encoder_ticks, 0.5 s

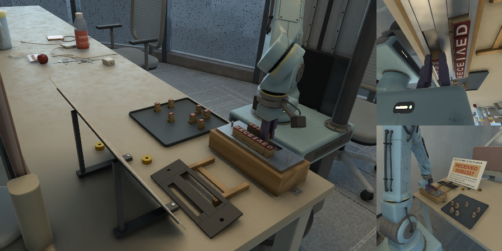R joints -19 18 18 125 -20 44 121, 382 215 831, 0 0 -100, 100 -1 0, 13. Torso joints 370. Camera 931 608 1211, -54 -69 -49, -80 59 5
1835,2257,2249,3469,1822,2549,3427,13,370

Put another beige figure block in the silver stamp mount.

1835,2259,2249,3470,1822,2547,3428,28,370
